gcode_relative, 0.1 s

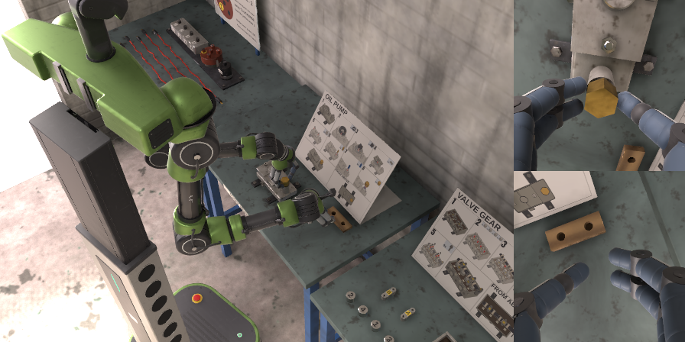R 447 -352 988, 44 -16 -88, -48 -87 -8, 18, tips 0 -18 145, 12 17 147, -12 17 146. L 500 -119 946, -1 0 -100, 98 -19 -1, 27, tips 0 24 145, 12 -20 146, -12 -22 146. Base. Camera -474 -1052 2517, 45 49 -75, 68 -73 -8

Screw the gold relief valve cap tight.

T1 G91 G1 X0.0 Y0.0 Z0.0 A0.0 B0.0 C0.0 S18.1
T2 G91 G1 X-0.1 Y-0.4 Z-0.4 A0.0 B-0.2 C11.5 S29.8
